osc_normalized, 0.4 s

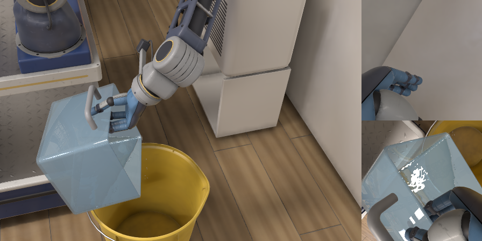R 261 -401 483, -97 17 -18, 18 -3 -98, 0, tips 12 31 104, 18 43 105, 3 41 104, -11 38 102. L 666 66 767, 56 -82 -11, -81 -57 9, 81, tips 13 10 103, 18 -89 104, 3 -89 105, -11 -90 102. Camera 223 -1080 1153, 22 66 -72, 96 -28 3

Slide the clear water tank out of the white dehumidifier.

[0.106, -0.021, -0.052, 0.044, 0.261, 0.000, 1.00, 0.000, 0.000, 0.000, 0.000, 0.000, 0.000, 0.000, 0.000, 0.000, 0.000, 0.000, 0.000, 0.000, -0.001, 0.000, 0.000, 0.000, 0.000, -1.00, 0.000, 0.000, 0.000, 0.000, 0.000, 0.000, 0.000, 0.000, 0.000, 0.000, 0.000, 0.000]
